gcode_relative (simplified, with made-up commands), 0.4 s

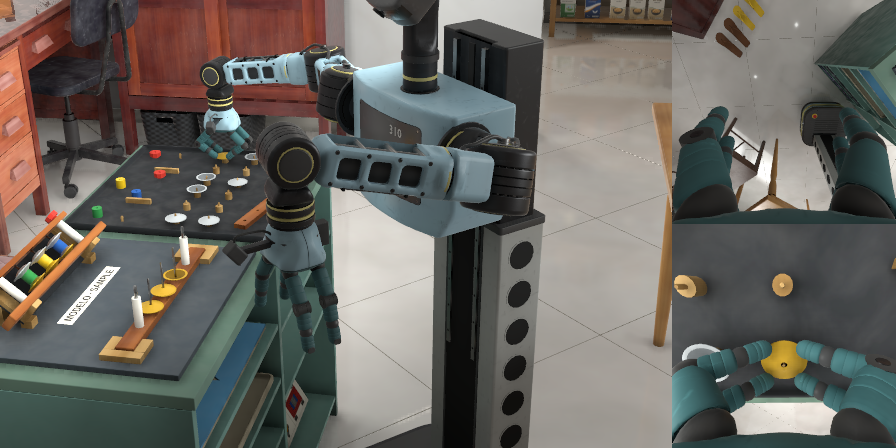R 111 -751 15, 0 0 -100, 74 -67 0, 20, tips 19 -18 109, 19 18 109, -19 18 109, -19 -18 109. L 518 401 277, 0 0 -100, 0 -100 0, 112, tips 19 66 131, 19 -66 131, -19 -66 131, -19 66 131. Base. Camera 1030 1415 947, -44 -78 -43, -86 50 -2

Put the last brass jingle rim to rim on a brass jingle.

T1 G91 G1 X23.1 Y36.3 Z31.0 A0.0 B0.0 C0.0 S5.3
